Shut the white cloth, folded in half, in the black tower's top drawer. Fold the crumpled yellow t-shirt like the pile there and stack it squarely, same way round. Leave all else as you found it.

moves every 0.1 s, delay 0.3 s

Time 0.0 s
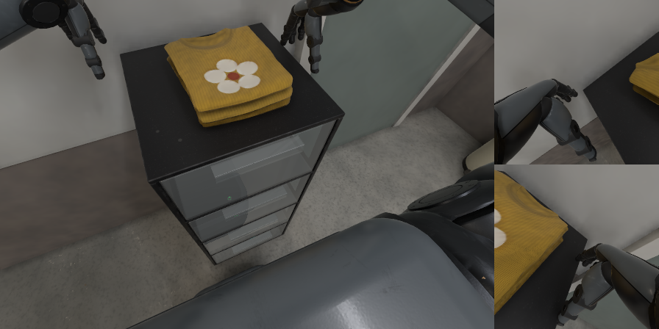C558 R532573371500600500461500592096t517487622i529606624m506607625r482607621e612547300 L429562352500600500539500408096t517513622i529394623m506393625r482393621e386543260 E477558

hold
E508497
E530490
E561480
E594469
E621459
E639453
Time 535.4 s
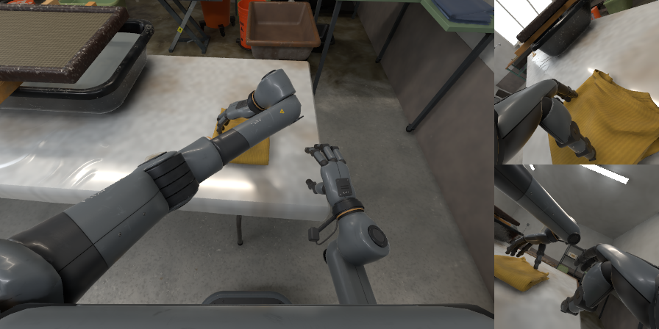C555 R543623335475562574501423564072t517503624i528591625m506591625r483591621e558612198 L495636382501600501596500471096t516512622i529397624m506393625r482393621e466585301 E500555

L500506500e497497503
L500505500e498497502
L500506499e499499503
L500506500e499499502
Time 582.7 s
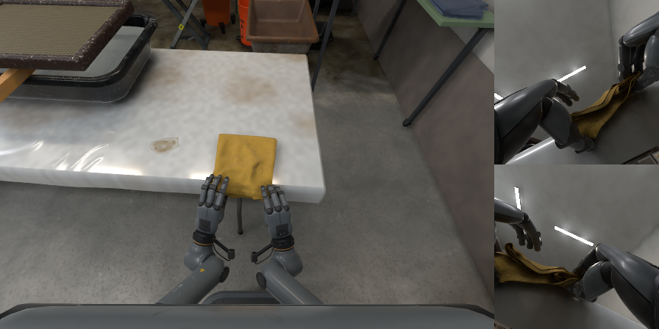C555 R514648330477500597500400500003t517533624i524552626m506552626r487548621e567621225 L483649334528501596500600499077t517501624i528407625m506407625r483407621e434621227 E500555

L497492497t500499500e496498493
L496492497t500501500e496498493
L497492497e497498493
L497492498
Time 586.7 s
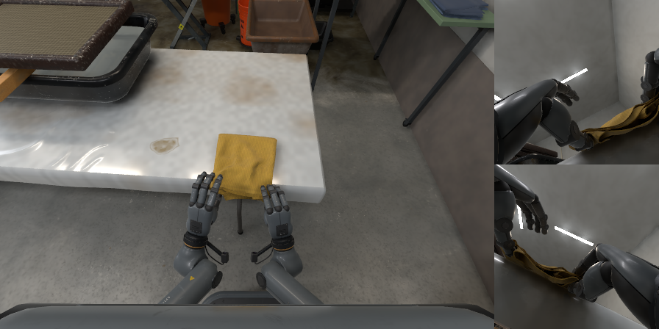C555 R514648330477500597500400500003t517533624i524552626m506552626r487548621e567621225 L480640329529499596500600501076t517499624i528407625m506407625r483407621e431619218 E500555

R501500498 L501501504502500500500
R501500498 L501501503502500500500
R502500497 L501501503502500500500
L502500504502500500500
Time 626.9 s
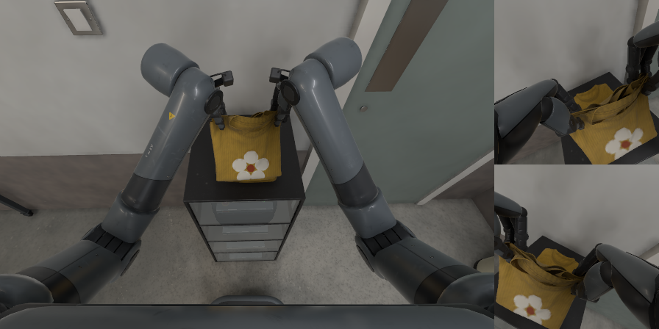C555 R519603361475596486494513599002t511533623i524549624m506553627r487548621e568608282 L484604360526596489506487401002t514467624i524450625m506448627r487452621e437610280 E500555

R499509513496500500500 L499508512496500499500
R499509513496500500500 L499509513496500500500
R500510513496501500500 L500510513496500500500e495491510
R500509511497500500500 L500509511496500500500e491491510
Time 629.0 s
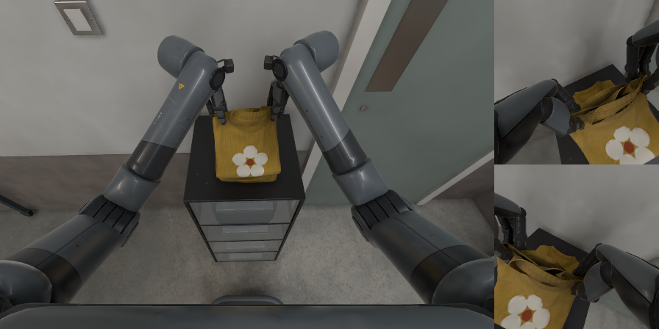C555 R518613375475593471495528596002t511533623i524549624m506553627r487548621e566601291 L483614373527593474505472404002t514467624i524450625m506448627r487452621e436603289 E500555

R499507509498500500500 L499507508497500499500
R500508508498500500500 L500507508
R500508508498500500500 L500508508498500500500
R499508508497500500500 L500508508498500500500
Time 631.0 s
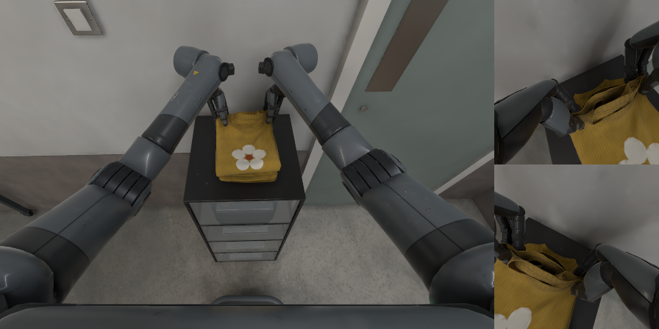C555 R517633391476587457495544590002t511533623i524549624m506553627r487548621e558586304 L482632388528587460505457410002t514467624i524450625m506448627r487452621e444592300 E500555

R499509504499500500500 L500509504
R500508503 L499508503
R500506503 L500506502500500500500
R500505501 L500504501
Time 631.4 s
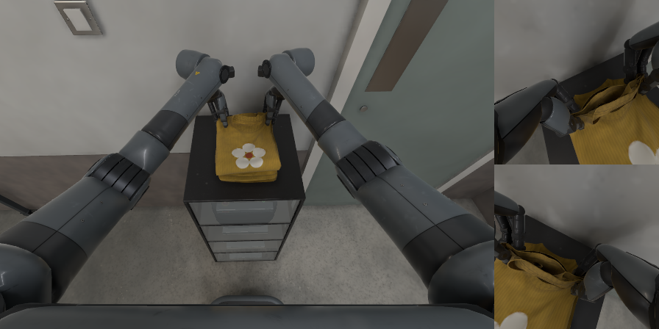C555 R517637393476586455495545589002t511533623i524549624m506553627r487548621e555583306 L482636390528586458505455411002t514467624i524450625m506448627r487452621e443588302 E500555

L500502501
hold
R500501500
hold
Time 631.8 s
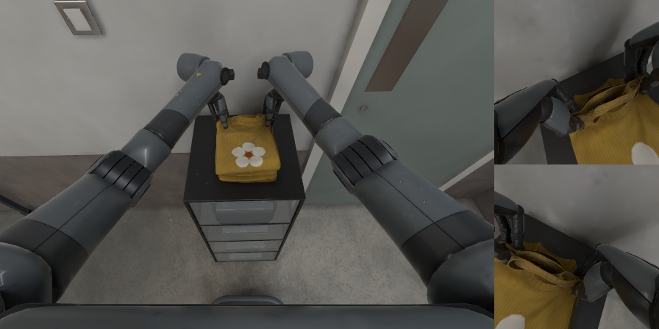C555 R517639394477586455495545589002t511533623i524549624m506553627r487548621e553582307 L482638391528586458505455411002t514467624i524450625m506448627r487452621e444588303 E500555

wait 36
R499501500 L500501500
L500501501
R500502500 L501502502
R500503500 L501503503
R500503501501500500500 L500503503
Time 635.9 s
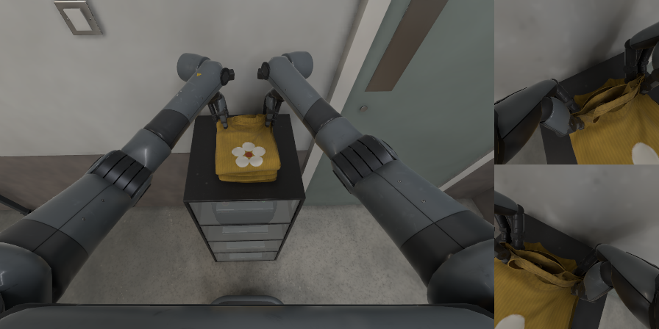C555 R517639394477586455495545589002t511533623i524549624m506553627r487548621e553581307 L482638391528586458505455411002t514467624i524450625m506448627r487452621e444587303 E500555

R500503501 L500502503
R500503500 L500502503501500500500
R499503501 L500502503
L500502502
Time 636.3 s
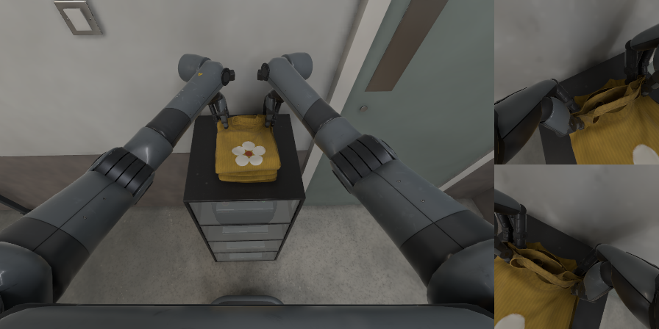C555 R517640394477586456495545589002t510533623i524549624m506553627r487548621e553582306 L482639393528586458505455411002t514467624i524450625m506448627r487452621e446586304 E500555

L500502502
hold
hold
hold
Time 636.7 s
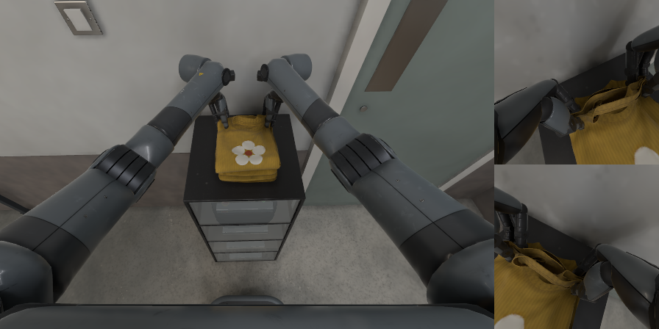C555 R517641395477587456495544590002t510533623i524549624m506553627r487548621e552581307 L482640394528587459505456411002t514467624i524450625m506448627r487452621e447585305 E500555

R501503501502500500500t510537484i498481490m500486492r500502501 L500501501502500500500t507461482i498521490m500513492r500498500
R501503502504500500500t508517495i500500499m500502497r499509501 L500501503503500500500t504482493i500500499m500497497r499488501
R501502502504500500500t506490500i502523502m500520499r498527502 L500500503504500500500t503509499i502478501m500482499r497472501
R501503503504500500500t506478500i503531500m500527498r497529501 L500500503504500501500t502522499i503469500m500475499r497471500
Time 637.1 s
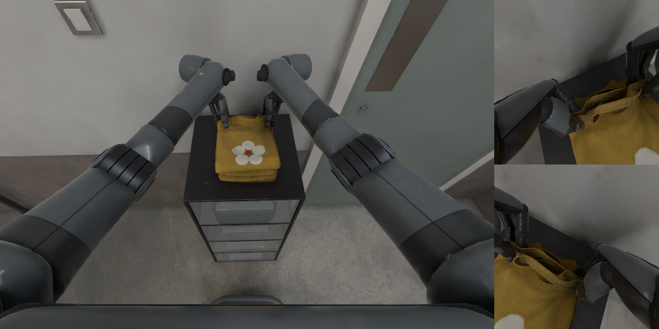C555 R517641395477587457495543590002t510533623i524549624m506553627r487548621e553582307 L483640394528587460505457410002t514467624i524450625m506448627r487452621e446586304 E500555

R501503504504500500500t505473500i503529498m500524499r498523500 L499501503504500501500t502528500i503471498m500478499
R501503503504500501500t502481500i502518498m500515498r499516499 L499501504504500500500t500519500m500483499r499487499
R501503503504501501500t500493500i501506500m500514499r499512499 L500501504504500500500t500507500i501495499m500492499r499489499
R501503503504501501500t499500500m500512499r499515499 L501500503504500500500t500500501r499494499
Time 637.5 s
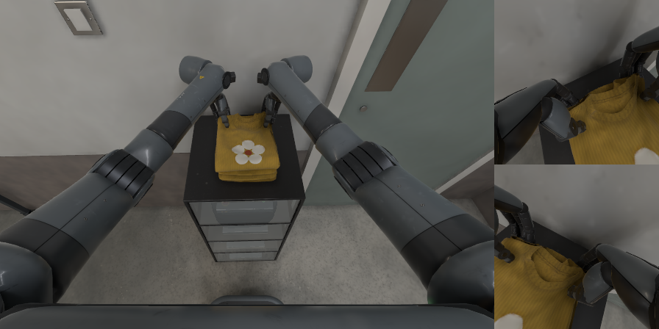C555 R517641396477590462495537593043t517517624i526577625m506575625r485571621e555585305 L482640395527590465505462408043t517483624i526423625m506425625r485425621e445588303 E500555

R501502503503500500500m500511500r499508500 L501500503504500500500t500499500r500498500
R501502502503500500500i500499500m500509501r500501500 L500500503504500500500
R500500503504500500500m500500501r500496501 L500500503503500500500
R501500503504500501500t500503500i500499500m500500501r500498500 L500499502503500500500r500501500
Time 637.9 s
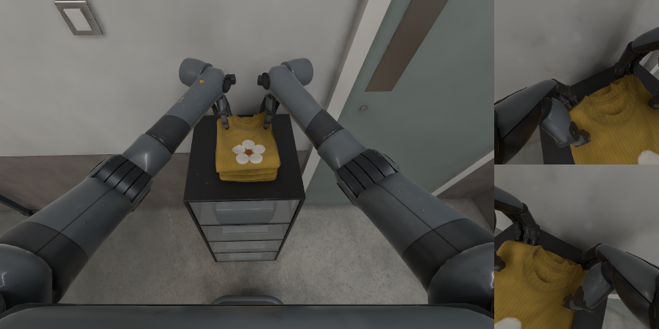C555 R517641397476591468495532595058t517510624i527583625m506585623r484585620e556587304 L482640397527591470505467406056t517490624i527417624m506418624r484416621e444589302 E500555

R501500502503500501500t501509500i500497500m500497501r500495500 L500499502504500500500
R500500502503500500500t501515499i500493500m500496501 L500500502504500500500
R499499503504500500500t501517498i499491499m500494500 L500500502503500500500
R500499503504500500500t500510499m500495500r500496500e507501498 L499500503503500500500
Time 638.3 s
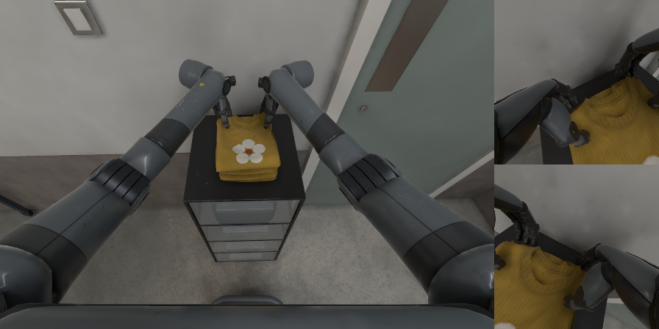C555 R517641398475593473495527596055t517513623i527581625m506589624r484583621e558589302 L482640398527593476506473404056t517489623i527417624m506417624r484417621e443591300 E500555

R500500502503500500500i500496499m500495499r501494500 L500499503504500500500
R500500502503500500500t499500500m500496500r501493500 L500499502504500500500
R500500502504500500500t500499500i500499500 L500500502504500500500
R500499503504500500500t500498500r500496500 L500500502503500500500
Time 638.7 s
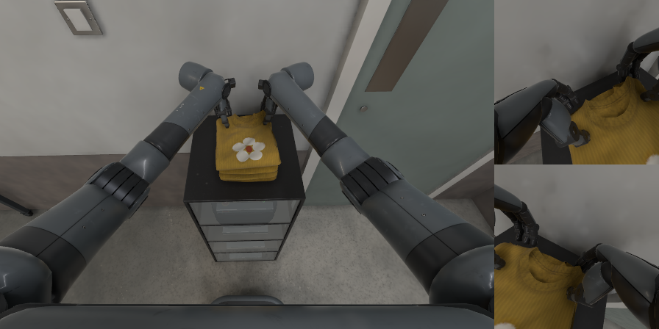C555 R517641400476594478494522597035t517526623i526572624m506583624r485578621e560590301 L482640399527594481506478403056t517489623i527417624m506417624r484417621e442593299 E500555

hold
Rt500499500i500501500
hold
Rt500499500
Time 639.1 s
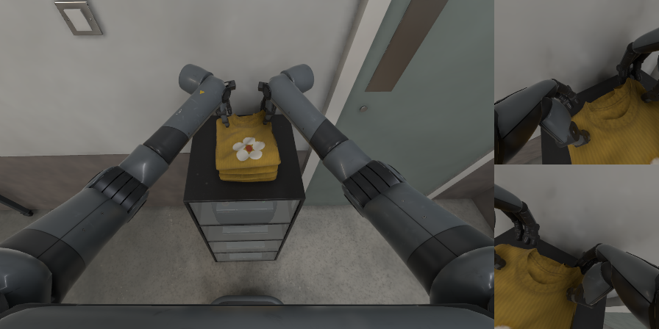C555 R517641401476595482494517598036t517523623i526571624m506580624r485571621e561592300 L482640400527595484506482402056t517490623i527417624m506417624r484417621e441594298 E500555

hold
L500499501501500500500
R500499500
R500499501i500500501 L500499501
R500498502501500501500 L499498502
R500496502 L499497503501500500500
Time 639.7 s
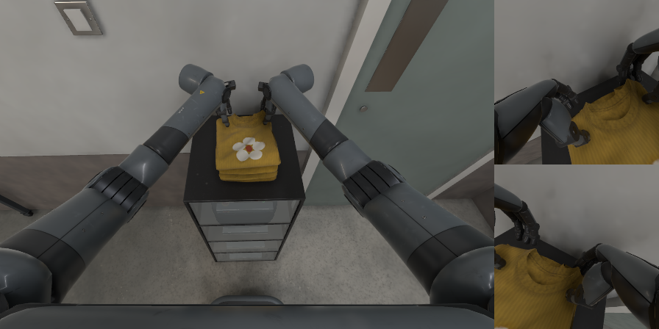C555 R517641401475595482494517598038t517522623i526572624m506580624r485571621e561592300 L482640400527595485506483402056t517490623i527417624m506417624r484417621e441594298 E500555

R500495502501500500500t500500501 L500496503
R500494502 L500495502502500500500
R500493501501500500500 L500494501
R500492501502500500500r500499500 L499493501501500500500
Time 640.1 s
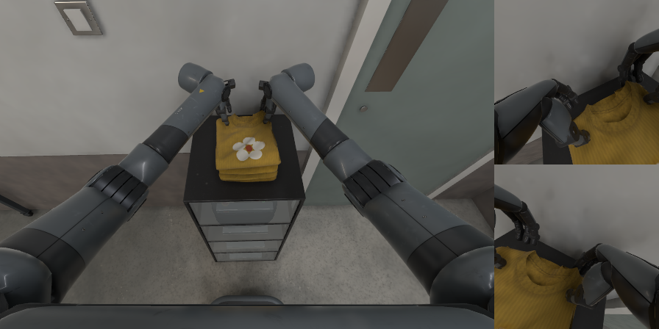C555 R517640402475595483494516599038t517521623i526572625m506580624r485571621e561591300 L482639402527595486506484401056t517490623i527417624m506417624r484417621e441593299 E500555

R500492500502501500500t500496500i500504500m500496500r500505500 L500492501502500500500
R500491500502501500500t500490500i501509500m500502500r499511500 L500492500502500501500
R501491499503500500500t500490500i501510500m500503500r499511500 L500491499503500501500
R501489499503500500500 L501488499503500500500
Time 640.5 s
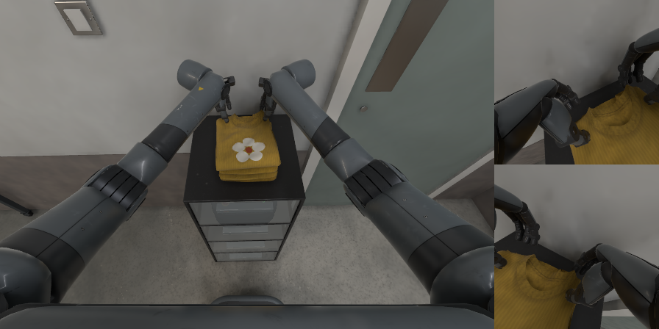C555 R517636402475596486495514599038t517521624i526573625m506579624r485571621e561591300 L482635402527596489506487401056t517490623i527417624m506417624r484417621e440593298 E500555

R501488499503500500500 L500488499503500500500
R500487499503500501500 L500487499503500500500
R500488499503500501500 L500488499503500500500
R500489500 L500489500502500500500
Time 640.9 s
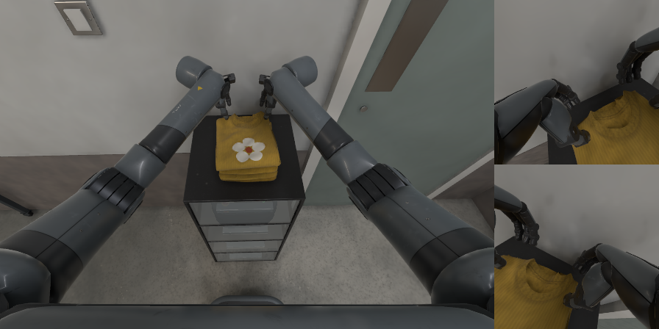C555 R517633402475596489495510599054t517512624i527582625m506582624r484582621e563593299 L482632402526596492506490401056t517490623i527417624m506417624r484417621e439594298 E500555

R500492500501500500500 L500492500501500500500
R500495500501500500500 L500494500501500500500
R500498500
hold
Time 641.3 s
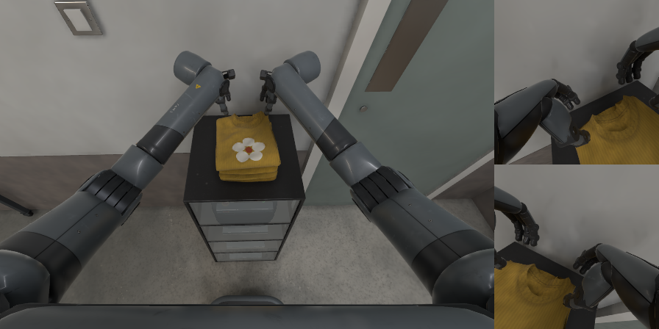C555 R517627402474596493495506600054t517512624i527583625m506582624r484582621e565593298 L482626402526597496506494400056t517490623i527417624m506417624r484417621e438595297 E500555

hold
hold
R502496495501499500500t500495500i500504500m500505500r500505500 L499496495501500500500t500505500i501494500m500494500r499494500
R504491490t500489500i501510500m500511500r499510500 L497491489t500511500i501489500m500489500r499489500
R507487484502500499500t500485500i501515500m500515500r499515500 L495487483502500500500t500516500i501487500m500484500r499486500
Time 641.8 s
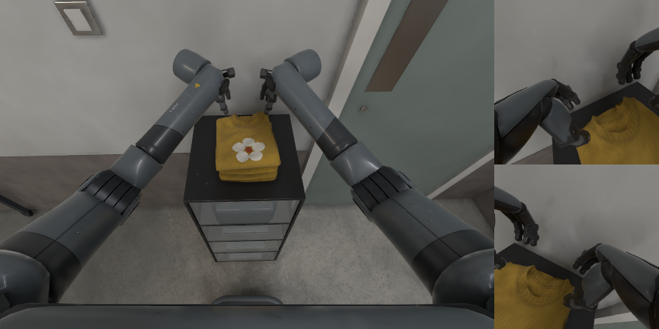C555 R517627402474596493495505600054t517512624i527583625m506582624r484582621e565593298 L482626402526597497506495400056t517490623i527417624m506417624r484417621e438595297 E500555

R509483480503500500500t500483499i501514500m500517500r499514500 L493484479502500500500t500518499i501485500m500482500r499486500
R512482477503500500500t500485498i501511499m500515500r499512500 L491482476503500500500t500514498i501487499m500486500r499487500
R514482474503500500500i501508499m500510500 L490482473503501500500r499490500
R516483473503500500500i501506499r499506500 L489484471502501500500i500496499e481511481
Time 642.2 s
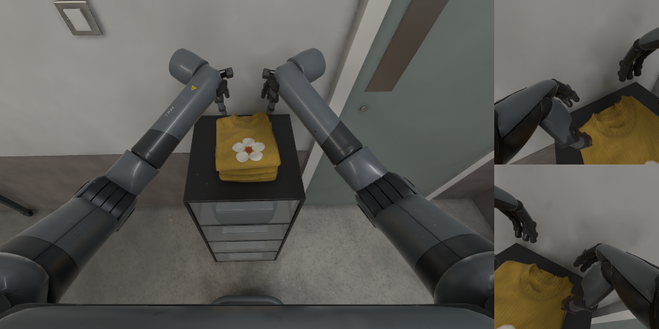C555 R519623397474597496494503600079t517499624i528595625m506594625r483594621e570598293 L480622397526597499506497400081t517502624i528406625m506404625r483405621e433599292 E500555

R517485473503499500500r500505500e521509481 L489485471502500500500e482509481
R518487473 L488487471502500500500
R521488473501500500500 L487488471
R523488473502500500500 L486489472501500500500
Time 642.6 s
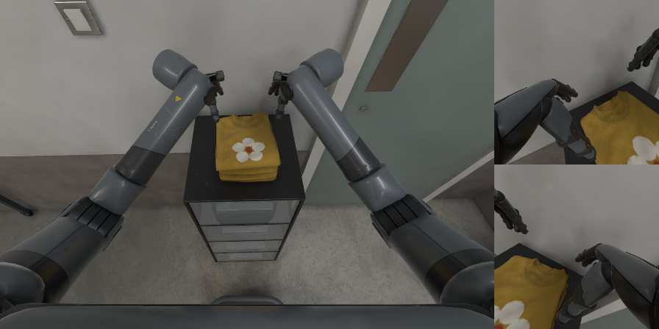C555 R525615387474597501495497600096t517488622i529606623m506607625r482605621e579603285 L476614385526597504506502400096t517513622i529394623m506394625r482393621e426604284 E500555

R523489473 L485489472502500500500
R523490473501500500500 L485490471
R523491473501500500500 L485491471501501500500
R523493473502500500500 L486493471502501500500
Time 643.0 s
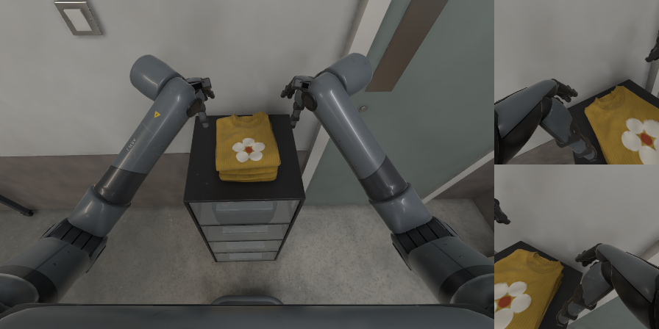C555 R535610375474596505494494600096t517487622i529604624m506607625r482607621e587606275 L470609373526596507506506400096t517513622i529394623m506394625r482393621e419608274 E500555

R522494472 L486494471
R521495471501499500500 L487495471501500500500
R520495471 L487495472501500500500
R519496470501500500500 L487496472501500500500
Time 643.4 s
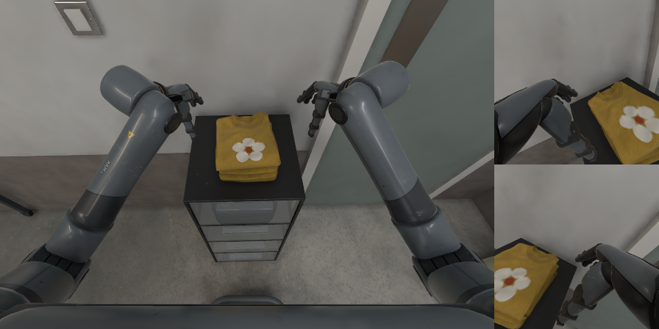C555 R545606363474596507495491599096t517487622i529604624m506607625r482607621e593609263 L464605360526596510505509401096t517513622i529394623m506394625r482393621e414610264 E500555

R519496470 L488497472
R517497472501500499500 L489497474501500500500
R514498476 L491497478e500504478
R511499482500500500500 L493497485501500501500e537521485
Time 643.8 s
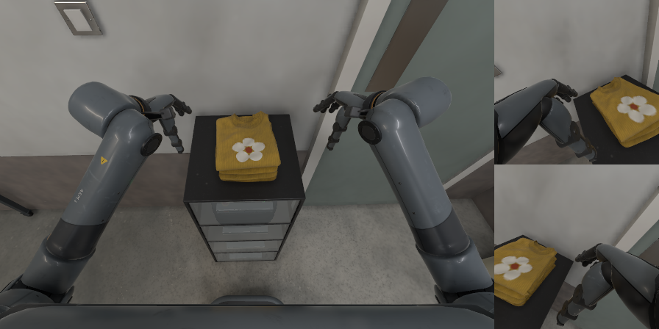C555 R553604350473596509494489599096t517487622i529604624m506607625r482607621e598610250 L458603348526596512505511401096t517513622i529394623m506394625r482393621e411612252 E500555

R508500487 L495499489e572531491
R505501494 L499501494499500500500e557520496
L501501498e522506500
hold
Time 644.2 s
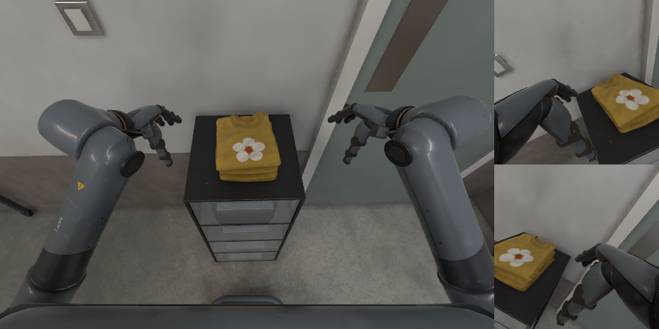C555 R559603341474596511494487599096t517487622i529604624m506607625r482607621e599610240 L454602339525596514506513401096t517513622i529394623m506394625r482393621e426620244 E500555

hold
hold
hold
hold
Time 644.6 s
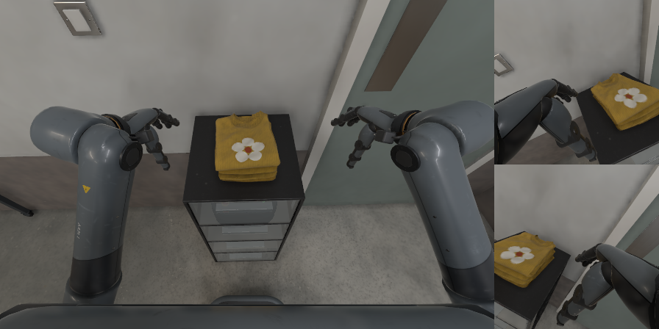C555 R560603340474596510494488599096t517487622i529604624m506607625r482607621e599610240 L454602338525596513506512401096t517513622i529394623m506394625r482393621e431621244 E500555

hold
hold
hold
hold
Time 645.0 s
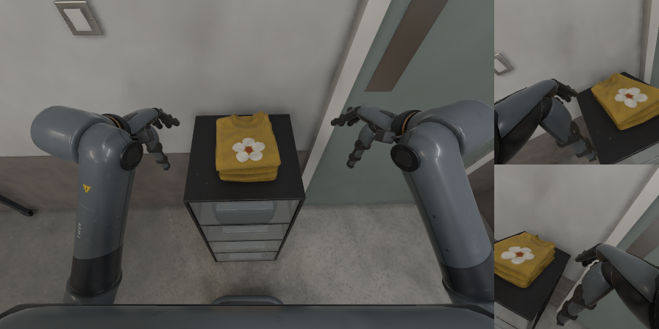C555 R560603340474596510494488599096t517487622i529604624m506607625r482607621e599610240 L454602338525596513506512401096t517513622i529394623m506394625r482393621e430621244 E500555

hold
hold
hold
hold
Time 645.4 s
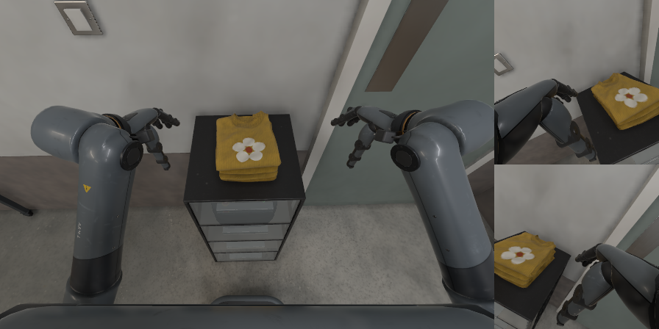C555 R560603340474596510494488599096t517487622i529604624m506607625r482607621e599610240 L454602338525596513506512401096t517513622i529394623m506394625r482393621e431621244 E500555

hold
hold
hold
hold
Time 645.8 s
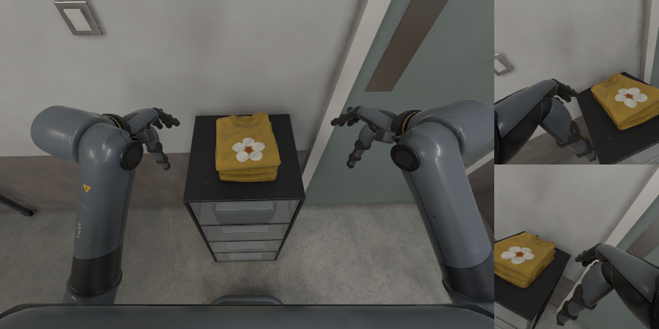C555 R560603340474596510494488599096t517487622i529604624m506607625r482607621e599610240 L454602338525596513506512401096t517513622i529394623m506394625r482393621e431621244 E500555

hold
hold
hold
hold
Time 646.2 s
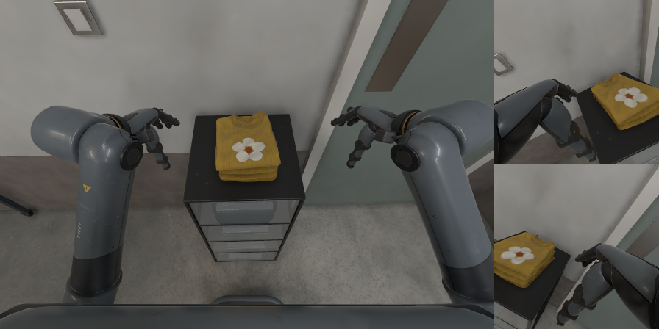C555 R560603340474596510494488599096t517487622i529604624m506607625r482607621e599610240 L454602338525596513506512401096t517513622i529394623m506393625r482393621e431621244 E500555

hold
hold
hold
hold
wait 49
done
